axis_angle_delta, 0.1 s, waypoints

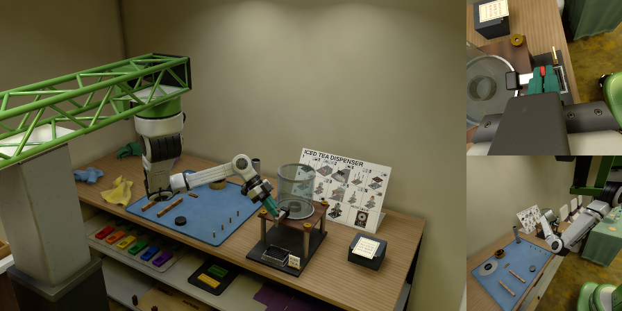R 678 -230 222, -5 -71 -70, -100 7 0, 7. Base. Camera -528 -778 1073, 77 47 -42, 51 -86 -2

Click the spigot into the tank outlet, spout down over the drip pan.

position: -0.2 -0.4 0.0; rotation: -0.20 -0.13 0.97 1.8; gripper: 0.0
base: -0.1 0.0 0.0
